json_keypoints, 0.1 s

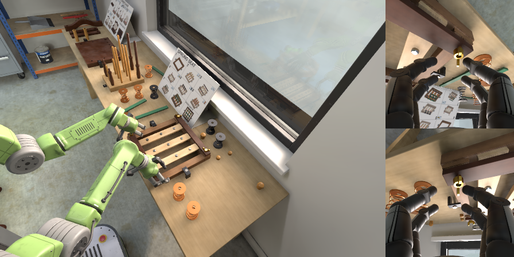R 505 39 81, 48 -13 -87, 27 96 0, 41, tips 18 -29 147, 18 29 146, -18 29 146, -18 -29 147. L 509 333 83, 40 30 -87, -59 81 1, 42, tips 18 29 147, 18 -29 147, -18 -29 147, -18 29 147. Base. Camera 306 -368 911, 42 51 -75, 83 -54 9
{"right": {"points": [447.9, 54.7, 185.5, 496.8, 9.2, 81.2, 513.0, 68.3, 81.1], "thumb": [18.2, -28.5, 146.9], "index": [18.4, 28.8, 146.1], "middle": [-18.4, 28.9, 146.2], "ring": [-18.4, -29.1, 146.5]}, "left": {"points": [461.3, 297.2, 187.2, 491.0, 358.1, 83.4, 527.6, 308.3, 83.1], "thumb": [18.4, 29.0, 146.7], "index": [18.4, -28.9, 146.6], "middle": [-18.4, -28.6, 146.7], "ring": [-18.4, 29.4, 146.8]}, "base": [0.0, 0.0, 0.000]}

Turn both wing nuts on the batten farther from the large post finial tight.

{"right": {"points": [445.6, 32.3, 185.9, 494.7, -13.1, 81.7, 511.0, 45.9, 81.6], "thumb": [18.2, -28.6, 146.9], "index": [18.4, 28.5, 146.1], "middle": [-18.4, 29.0, 146.2], "ring": [-18.4, -29.2, 146.9]}, "left": {"points": [478.0, 283.4, 187.7, 507.7, 344.4, 83.9, 544.4, 294.5, 83.6], "thumb": [18.4, 29.5, 146.3], "index": [18.4, -29.0, 146.8], "middle": [-18.4, -29.0, 146.8], "ring": [-18.4, 29.6, 146.8]}}
